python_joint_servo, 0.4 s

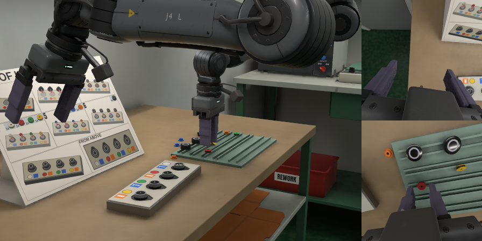R joints -19 22 -9 101 -54 -68 69, 258 -251 51, 1 0 -100, 0 -100 0, 30. L joints -34 13 0 133 0 -74 0, 326 295 228, 42 11 -90, -12 -98 -18, 94. Torso joints 692. Base. Camera -308 916 430, 47 -85 -24, -87 -49 0
right.servo_j([-0.337, 0.391, -0.163, 1.765, -0.950, -1.194, 1.213])
right.gripper.move(0.030)
left.servo_j([-0.600, 0.223, -0.002, 2.328, 0.004, -1.299, 0.005])
left.gripper.move(0.094)
torso.move(0.692)
base.move(0.000, 0.000, 0.000)

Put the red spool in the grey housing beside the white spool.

right.servo_j([-0.329, 0.412, -0.204, 1.741, -0.890, -1.169, 1.192])
